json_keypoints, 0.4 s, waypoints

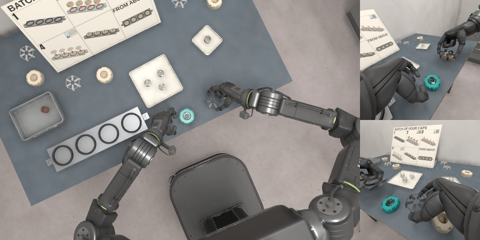R 475 -104 72, -7 64 -76, 99 12 0, 33, tips 13 7 105, 13 68 105, 6 38 53, -9 36 47, -18 35 43. L 456 44 79, -20 -46 -87, -92 40 0, 12, tips 14 -22 90, 14 -57 92, 5 -36 62, -8 -34 55, -17 -33 50. Base. Camera 411 63 1149, 4 -3 -100, -39 -92 1
{"right": {"points": [484.1, -180.9, 164.0, 448.6, -106.9, 72.4, 501.7, -100.6, 72.6], "thumb": [12.7, 7.0, 104.7], "index": [12.9, 68.5, 105.4], "middle": [5.5, 37.7, 52.7], "ring": [-8.9, 36.2, 47.0], "little": [-18.5, 34.8, 42.5]}, "left": {"points": [480.2, 99.3, 183.3, 441.3, 50.7, 79.5, 470.9, 37.9, 79.3], "thumb": [14.1, -21.7, 90.5], "index": [14.2, -56.9, 91.7], "middle": [5.4, -36.4, 62.1], "ring": [-8.0, -34.1, 55.4], "little": [-17.5, -33.2, 49.7]}, "base": [0.0, 0.0, 0.000]}

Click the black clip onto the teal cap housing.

{"right": {"points": [473.7, -92.7, 144.3, 446.8, -18.0, 52.3, 484.9, -13.7, 52.6], "thumb": [13.6, 19.3, 104.2], "index": [13.8, 55.9, 103.6], "middle": [5.5, 37.7, 52.6], "ring": [-9.1, 36.4, 46.9], "little": [-18.1, 34.8, 42.5]}, "left": {"points": [480.5, 99.7, 183.0, 443.3, 50.2, 79.2, 469.2, 39.0, 79.1], "thumb": [14.8, -24.5, 90.4], "index": [14.8, -53.2, 91.7], "middle": [5.4, -36.4, 62.2], "little": [-17.3, -33.1, 49.7]}, "base": [-0.1, 0.0, 0.000]}
